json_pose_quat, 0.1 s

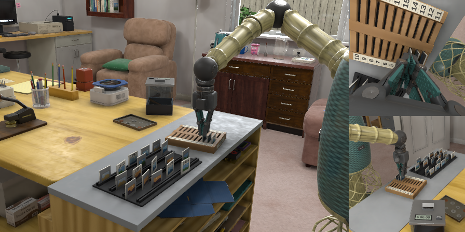R 606 -38 71, -3 -1 -100, -100 -8 3, 2. Camera 123 1116 550, 44 -84 -32, -88 -48 3
{"arm": {"position": [0.606, -0.038, 0.071], "rotation": [0.013, 0.736, -0.676, -0.010], "gripper": 0.002}}

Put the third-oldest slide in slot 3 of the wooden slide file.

{"arm": {"position": [0.605, -0.038, 0.060], "rotation": [0.015, 0.736, -0.676, -0.014], "gripper": 0.000}}
